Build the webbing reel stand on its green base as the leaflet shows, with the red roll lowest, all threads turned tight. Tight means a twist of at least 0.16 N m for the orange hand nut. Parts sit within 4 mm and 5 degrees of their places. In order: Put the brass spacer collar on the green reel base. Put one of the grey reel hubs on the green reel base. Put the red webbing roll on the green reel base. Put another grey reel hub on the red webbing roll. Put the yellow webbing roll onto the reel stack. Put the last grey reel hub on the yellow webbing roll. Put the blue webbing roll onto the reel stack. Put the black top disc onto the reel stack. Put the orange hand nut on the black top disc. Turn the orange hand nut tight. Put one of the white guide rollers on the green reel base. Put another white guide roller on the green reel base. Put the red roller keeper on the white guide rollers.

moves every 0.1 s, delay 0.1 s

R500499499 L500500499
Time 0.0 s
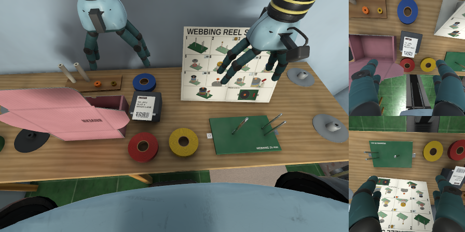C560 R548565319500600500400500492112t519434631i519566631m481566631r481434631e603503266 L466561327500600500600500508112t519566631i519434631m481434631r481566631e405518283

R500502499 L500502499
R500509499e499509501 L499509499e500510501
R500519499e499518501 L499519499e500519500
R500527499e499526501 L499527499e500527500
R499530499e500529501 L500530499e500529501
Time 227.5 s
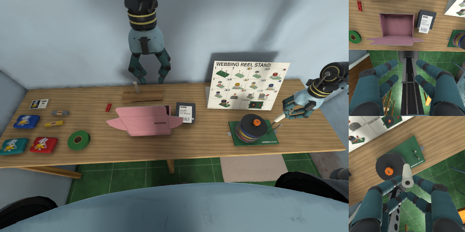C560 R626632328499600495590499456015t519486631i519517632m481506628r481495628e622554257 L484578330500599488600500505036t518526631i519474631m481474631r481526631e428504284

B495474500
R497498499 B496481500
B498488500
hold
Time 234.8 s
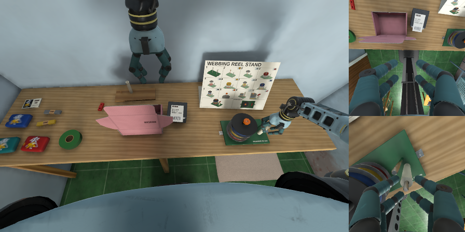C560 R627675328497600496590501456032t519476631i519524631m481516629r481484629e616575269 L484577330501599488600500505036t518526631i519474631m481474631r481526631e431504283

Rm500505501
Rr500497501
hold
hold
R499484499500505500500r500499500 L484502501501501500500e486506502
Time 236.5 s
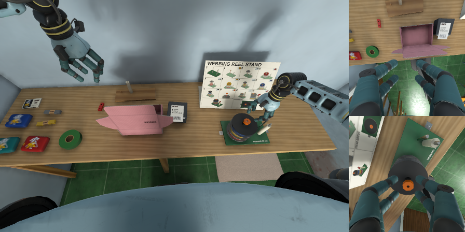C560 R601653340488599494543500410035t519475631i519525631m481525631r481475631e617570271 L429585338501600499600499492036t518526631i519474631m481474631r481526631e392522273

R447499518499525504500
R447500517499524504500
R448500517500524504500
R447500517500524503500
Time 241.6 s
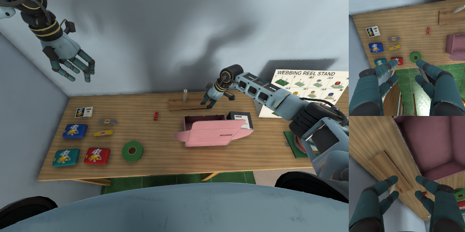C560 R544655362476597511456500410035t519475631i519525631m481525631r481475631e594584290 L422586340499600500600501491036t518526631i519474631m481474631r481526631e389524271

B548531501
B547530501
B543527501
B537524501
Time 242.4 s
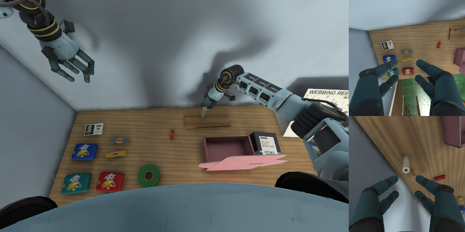C561 R546655359477597511456500410035t519475631i519525631m481525631r481475631e597583287 L423587338500600500600500491036t518526631i519474631m481474631r481526631e391524268

hold
hold
hold
hold
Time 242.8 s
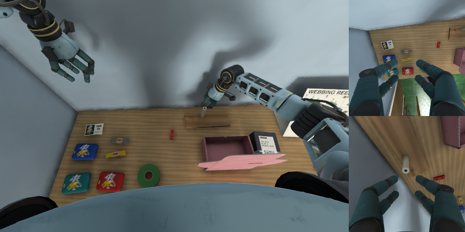C560 R545655361477597511456500410035t519475631i519525631m481525631r481475631e595583290 L422586339500600500600500491036t518526631i519474631m481474631r481526631e388524271

hold
hold
hold
hold
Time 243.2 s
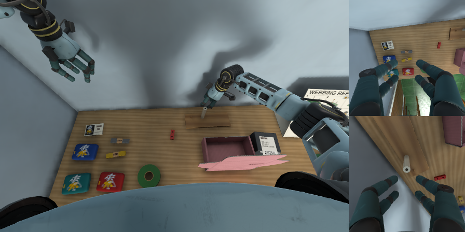C560 R545655360477597511456500410035t519475631i519525631m481525631r481475631e595583289 L423586339500600500600500491036t518526631i519474631m481474631r481526631e390524270

hold
hold
hold
R498509500
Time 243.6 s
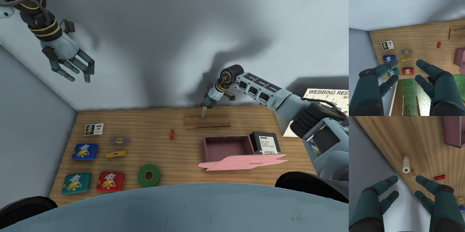C560 R545655360477597511456500410035t519475631i519525631m481525631r481475631e595583290 L423586339500600500600500491036t518526631i519474631m481474631r481526631e389524270

R498519501500501500500
R496528501
R496532502
R495531502
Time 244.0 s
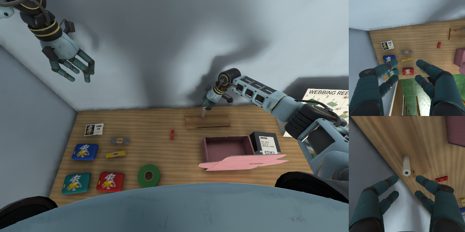C560 R544661361477597510456499410035t519475631i519525631m481525631r481475631e593585290 L423586339500600500600500491036t518526631i519474631m481474631r481526631e389524270

R495528502
R495523502
R496519500501501499500
R498512499
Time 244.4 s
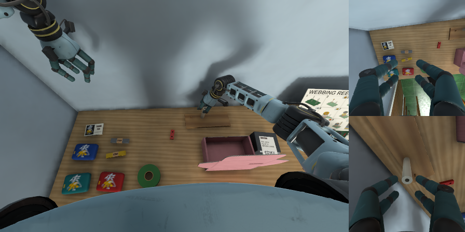C560 R543671362477597510456499410035t519475631i519525631m481525631r481475631e586589291 L423586339500600500600500491036t518526631i519474631m481474631r481526631e389524270

hold
R500501499
Rt500507500i500494500m500494500r500506500
Rt500513500i500488500m500487500r500512500
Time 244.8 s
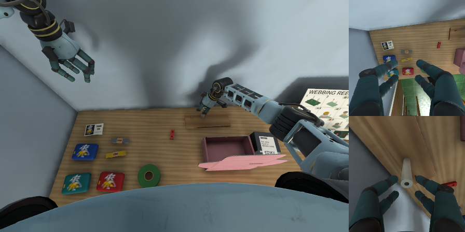C560 R542673362478597511455500411034t519475631i519525631m481525631r481475631e584590291 L423586339500600500600500491036t518526631i519474631m481474631r481526631e389524270

Rt500513500i500488500r500512500
Rt500506500i500489500m500492500r500511500
Rt500500499i500500499m500494499r500505500
Rt500506498i500493498r500503499
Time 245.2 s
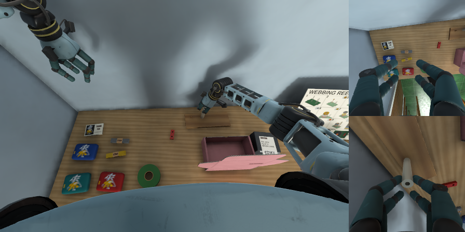C560 R542673362478597511455500411017t519484632i519517633m481513631r481487631e584590291 L423586339500600500600500491036t518526631i519474631m481474631r481526631e389524270

Rt500513495i500485494m500488495r500510495
Rt500518493i500476489m500481490r500518490
Rt500518492i500472487m500480489r500519490
Ri500472486
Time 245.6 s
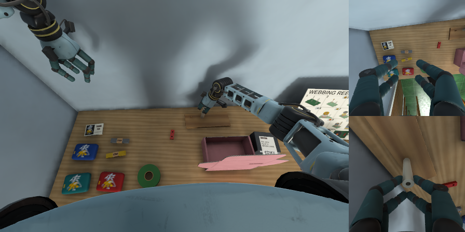C560 R542673362478597511455500411015t519487631i519518632m481505628r481494628e584590291 L423586339500600500600500491036t518526631i519474631m481474631r481526631e389524270

hold
Ri500472487
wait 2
R500485499500502500500
R502470499500504500500
R509454497500507501500
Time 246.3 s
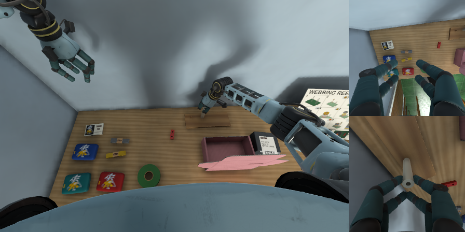C560 R542671362478597512454500411015t519487631i519517632m481505628r481494628e585590291 L423586339500600500600500491036t518526631i519474631m481474631r481526631e389524270

R518446494500509501500
R532445490500510501500
R542448488499511500500
R549453486499512500500
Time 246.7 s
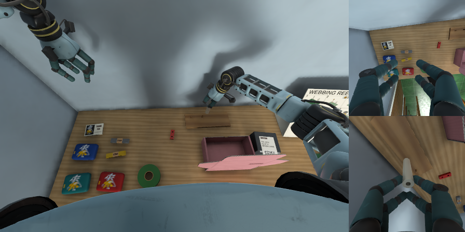C560 R549654361479597514445500416015t519487631i519517632m481505628r481494628e596584288 L423586339500600500600500491036t518526631i519474631m481474631r481526631e389524270

R552454485499512500500
R553455485499512500500
R553455485499512501500
R553455485499512501500
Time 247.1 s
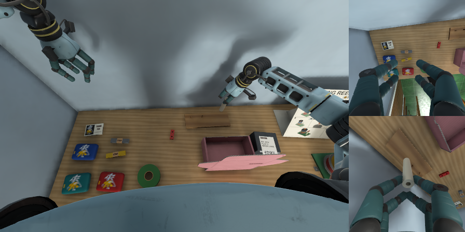C560 R565639356481597517434500425015t519487631i519517632m481505628r481494628e609576280 L423586339500600500600500491036t518526631i519474631m481474631r481526631e389524270

R552455485499512501500
R552455485499512500500
R552455485499512500500
R553455485500512500500
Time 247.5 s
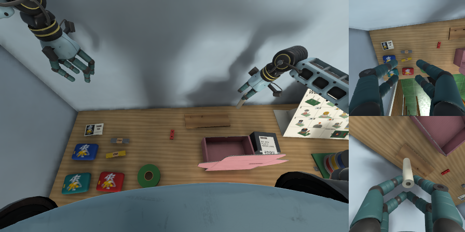C560 R582625352483597519425499434015t519487631i519517632m481505628r481494628e619566271 L423586339500600500600500491036t518526631i519474631m481474631r481526631e389524270

R553455485500512500500
R552455485500512500500
R552455485499512500500
R552455485499512500500
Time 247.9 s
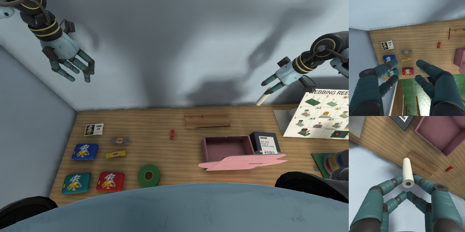C560 R600610347485597521416499445014t519487631i519517632m481505628r481494628e624556261 L423586340500600500600500491036t518526631i519474631m481474631r481526631e389524271

R552454486499512500500
R551455485500512500500
R551455485500512500500
R551455485500512500500
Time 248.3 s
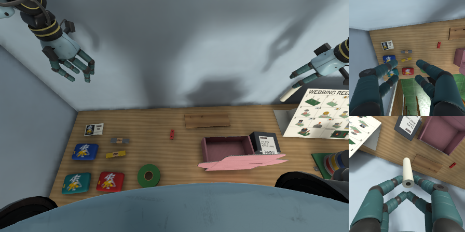C560 R617596343488597522409498458014t519487631i519517632m481505628r481494628e626548254 L423586340500600500600500491036t518526631i519474631m481474631r481526631e389524271

R551455485500512500500
R551456485500512500500
R551456485499512500500
R551455485499512499500
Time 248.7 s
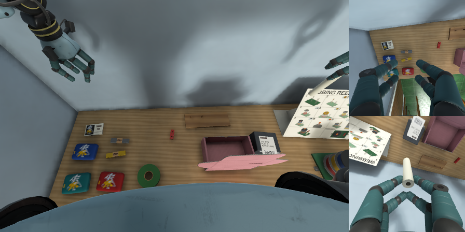C560 R634581338490597524405498470014t519487631i519517632m481505628r481494628e626545251 L423586340500600500600500491036t518526631i519474631m481474631r481526631e389524271

R551455485500512499500
R551456485500513499500
R550457485500513499500
R543463487499511500500
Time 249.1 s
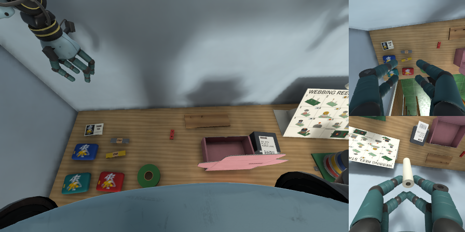C560 R652566333494596526401498484014t519487631i519517632m481505628r481494628e625547256 L422586340500600500600500491036t518526631i519474631m481474631r481526631e389524271

R533470489499509500500e488486534
R519480493
hold
hold
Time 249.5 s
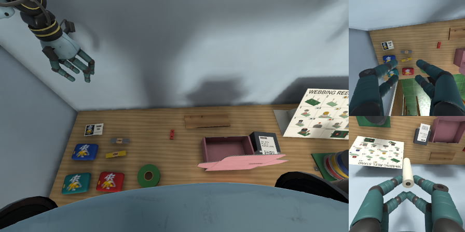C560 R662557330494596526400496493014t519487631i519517632m481505628r481494628e622545267 L422586340500600500600500491036t518526631i519474631m481474631r481526631e389524270

hold
hold
R499499499
Rt500516493i500472486
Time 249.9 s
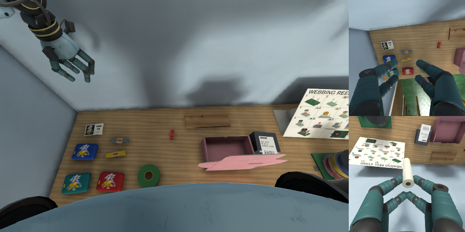C560 R663557330496597525400497493014t519487631i519517632m481505628r481494628e622544268 L423586340500600500600500491036t518526631i519474631m481474631r481526631e389524271

B497498500
B489493500
B476485500
B464478500
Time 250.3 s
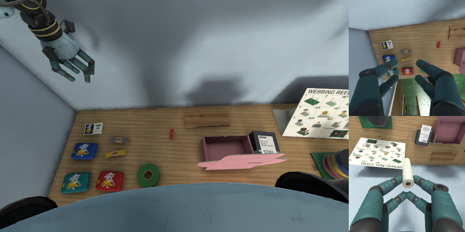C561 R663556330496597525400498493014t519487631i519517632m481505628r481494628e622544267 L423587339500600499600500491036t518526631i519474631m481474631r481526631e389524270

B455472500
B450468500
B448467500
B450469500
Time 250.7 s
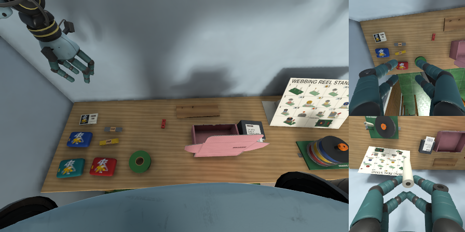C560 R663556329496597526400497493014t519487631i519517632m481505628r481494628e620544270 L423586339500600500600500491036t518526631i519474631m481474631r481526631e386524273

B456472500
B464477500
B474484500
B486491500
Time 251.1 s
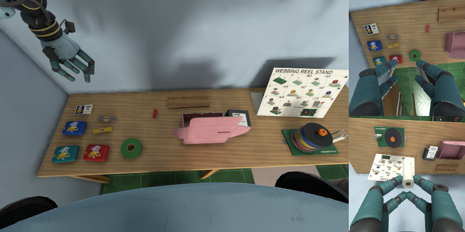C560 R662557331496597525400497493014t519487631i519517632m481505628r481494628e619544271 L422586340500600500600500491036t518526631i519474631m481474631r481526631e387524273

B496494500
B500490500
B500480500
B499468500
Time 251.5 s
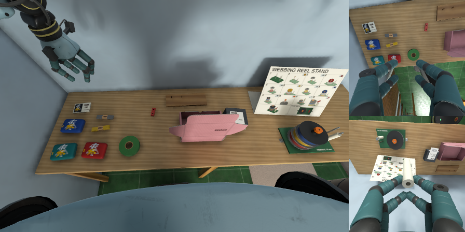C560 R663556331496597525400498493014t519487631i519517632m481505628r481494628e622544268 L423587340500600500600500491036t518526631i519474631m481474631r481526631e390524271

B498459500
B497452499
B497448499
B497445500
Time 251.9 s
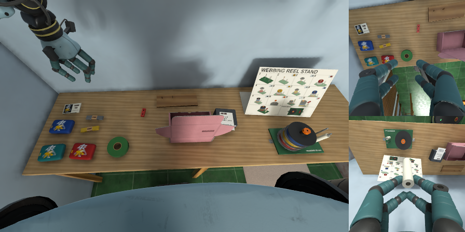C560 R663557330496597525400497493014t519487631i519517632m481505628r481494628e619544268 L423586339500600500600500491036t518526631i519474631m481474631r481526631e386524270

B498446500
B498449500
B498453500
B498459500
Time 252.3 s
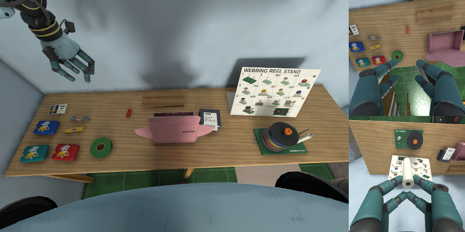C560 R663557330496597525400497493014t519487631i519517632m481505628r481494628e619544267 L422586340500600500600500491036t518526631i519474631m481474631r481526631e386524270

B499468500
B499478500
B499489500
hold
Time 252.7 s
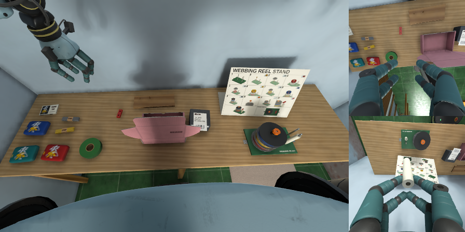C560 R662557330495597525400497493014t519487631i519517632m481505628r481494628e619544268 L421586340499600500600501491036t518526631i519474631m481474631r481526631e386524270

hold
hold
hold
hold
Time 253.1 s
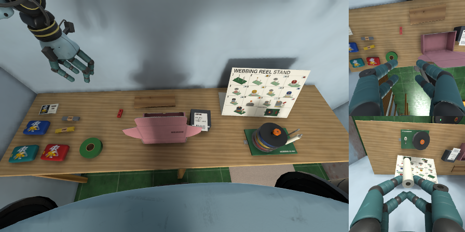C560 R663556330496597525400498493014t519487631i519517632m481505628r481494628e623544268 L422587340500600500600500491036t518526631i519474631m481474631r481526631e390524270

Ri500471485
hold
hold
hold
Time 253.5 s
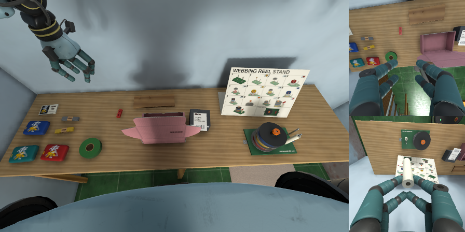C560 R663557330495597525400497493014t519487631i519517632m481505628r481494628e621544268 L422586340500600500600500491036t518526631i519474631m481474631r481526631e388524271

hold
R499502498 L499502498
R500506498e499506502 L501506498e501506502
R500511498e499512502 L501511499e501512502
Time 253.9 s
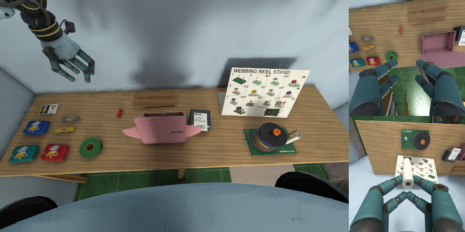C560 R663557330496597525400497493014t519487631i519517632m481505628r481494628e622544268 L423587340500600500600500491036t518526631i519474631m481474631r481526631e389524271

R499516498e499517503 L500516499e501518501
R498521499e499522502 L498521499e501522501
R497525499e500525500 L498526499e501526501
R498530498e501529498 L498531498e501529501
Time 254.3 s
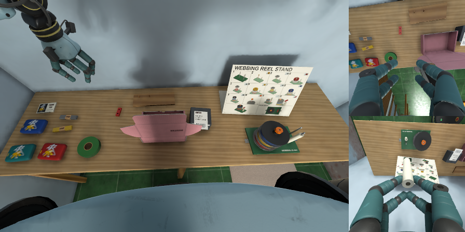C560 R663557330496597525400497493014t519487631i519517632m481505628r481494628e622543268 L423587340500600500600500491036t518526631i519474631m481474631r481526631e389523271

R499533498e501531497 L499534498e501531502
R499533498e501532499 L499533498e500531502
R499528498e500528501 L499529499e501528502
R498526498e499527502 L499526499e501527501
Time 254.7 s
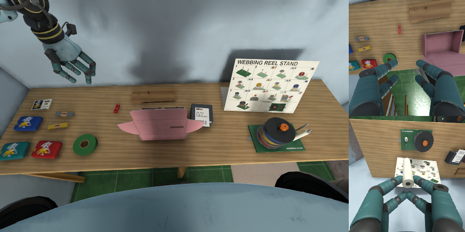C560 R663559330496597525400497493014t519487631i519517632m481505628r481494628e622544267 L423588340500600500600500491036t518526631i519474631m481474631r481526631e389523271

R498525498e499527502 L499526499e501528501
R498526498e499528502 L499527498e501529501
R499527498e499529502 L499528498e501529501
R499529499e499529502 L499529498e501529501
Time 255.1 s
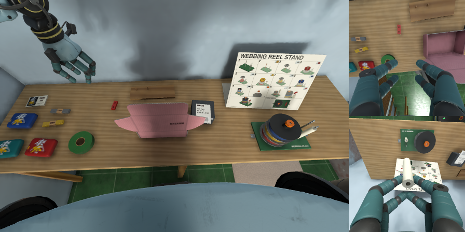C560 R663558330496597525400497493014t519487631i519517632m481505628r481494628e622544267 L423588340500600500600500491036t518526631i519474631m481474631r481526631e389523271

R499529499e500530501 L499530499e501530502
R498528499e500528501 L499528499e501529502
R498527498e500528501 L499528499e501528502
R498526498e500527501 L499527499e501527501
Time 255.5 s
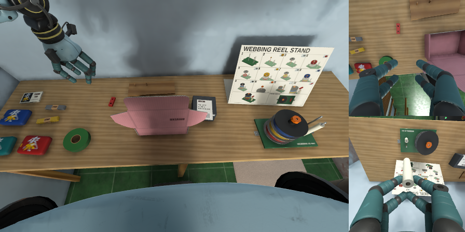C560 R663558330496597525400497493014t519487631i519517632m481505628r481494628e622545267 L423588340500600500600500491036t518526631i519474631m481474631r481526631e389525271

R499525498e499527502 L499526498e501527501
R499526498t500515494i501471485e499527502 L499527498e501528501
R499527498e499529502 L499528499e501529501
R498528499e499529502 L499529499e501530501
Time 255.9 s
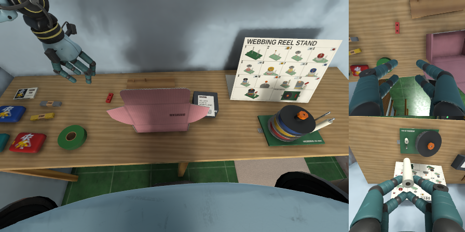C560 R663558330496597525400497493014t519487631i519517631m481505628r481494628e622543267 L423588340500600500600500491036t518526631i519474631m481474631r481526631e389523271

R498529499e500530501 L499530499e501530501
R498529499e499530502 L499529499e500530501
R499527498e500529501 L499528499e500528501
R499525498e500526501 L499526498e500526501
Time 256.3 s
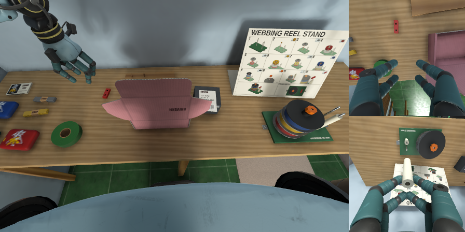C560 R663558330496597525400497493014t519486631i519517631m481505628r481494628e622544267 L423588340500600500600500491036t518526631i519474631m481474631r481526631e389523271

R499524498e500524501 L499525498e501525501
R499525499e499526501 L499526498e501526501
R499525499e499526502 L499525499e501527501
R499526499e499527502 L499526499e501527501
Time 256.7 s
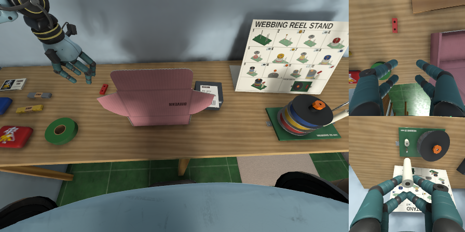C560 R663559330496597525400497493014t519486631i519517631m481505628r481494628e622544267 L423588340500600500600500491036t518526631i519474631m481474631r481526631e389523271

R498525498e499527502 L499526499e501527501
R498523498e498526504 L499524499e501527501
R498519498e498523506 L499520499e501524501
R499514499e498517505 L499514499e501518501
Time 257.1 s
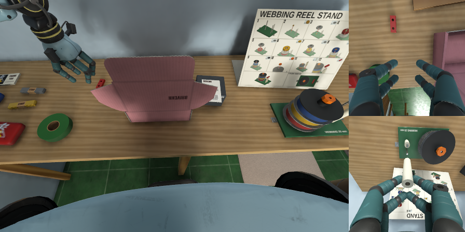C560 R663558330496597525400497493014t519486631i519517631m481505628r481494628e622544267 L423587340500600500600500491036t518526631i519474631m481474631r481526631e389523271

R499508499e499510503 L499509499e501511501
hold
hold
hold
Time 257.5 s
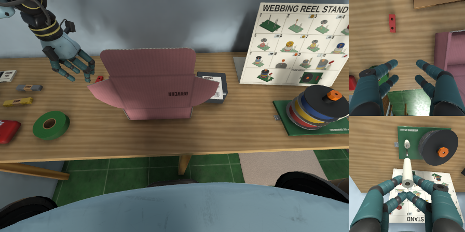C560 R663557330496597525400497493014t519486631i519517631m481505628r481494628e622544268 L423586340500600500600500491036t518526631i519474631m481474631r481526631e389524271

hold
R498509497
R497518495
R497525494500500501500
R497525494
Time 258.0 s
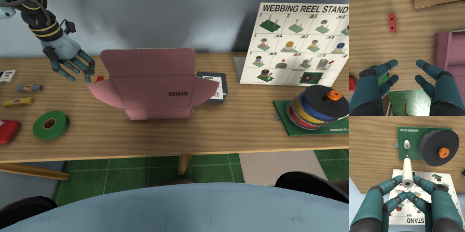C560 R663559330496597525400498493014t519486631i519517631m481505628r481494628e623545266 L423586340500600500600500491036t518526631i519474631m481474631r481526631e389524271

R497518495
hold
hold
hold
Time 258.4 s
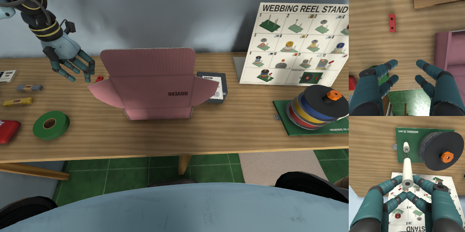C560 R662566329495597525400497493014t519486631i519517631m481505628r481494628e625547259 L423586340500600500600500491036t518526631i519474631m481474631r481526631e389524271

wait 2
R499499499
R499500499500501499500
R498502499500501497500
R498504499
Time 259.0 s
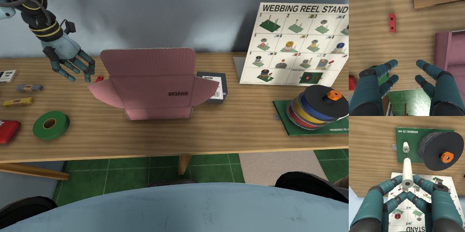C560 R662566329495597525400497494014t519486631i519517631m481505628r481494628e625547259 L423586340500600500600500491036t518526631i519474631m481474631r481526631e389524271

R498506499
R498506499501500499500
R499506499
R499505499
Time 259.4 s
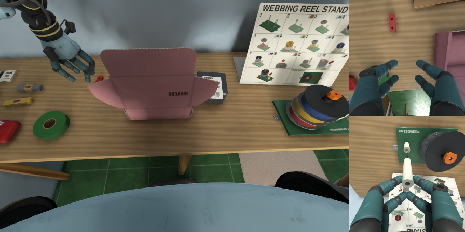C560 R662568329498597525400499494014t519486631i519517631m481505628r481494628e625546256 L423586340500600500600500491036t518526631i519474631m481474631r481526631e389524271

hold
hold
hold
Rt499516493i501472485
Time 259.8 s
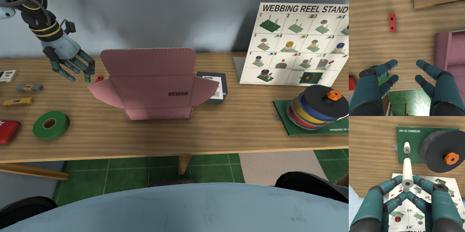C560 R662570329498597526400500494014t519486631i519517631m481505628r481494628e626546255 L423586340500600500600500491036t518526631i519474631m481474631r481526631e389524271

Ri501472485
R498499498i501472485
Rt500516493i501472485
Ri501472485
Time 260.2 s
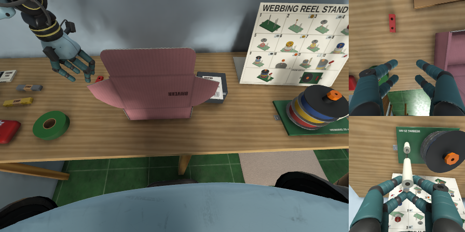C560 R662570329498597526400500494014t518486631i519517631m481505628r481494628e626546255 L423586340500600500600500491036t518526631i519474631m481474631r481526631e389524271

Ri501472486
hold
hold
R499510499 L495505508
R499523499 L491510518
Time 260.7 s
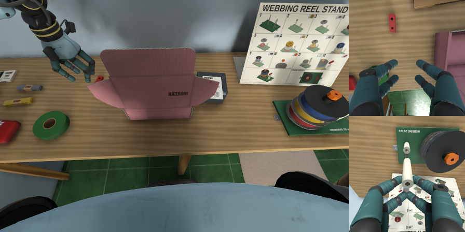C560 R662570329498597526400500494014t518486631i519517631m481505628r481494628e626546254 L423586340500600500600500491036t518526631i519474631m481474631r481526631e389524271

R499534498 L486518532
R499538498 L483523541
R499539498 L480526546
R499539498 L479528548501501500500
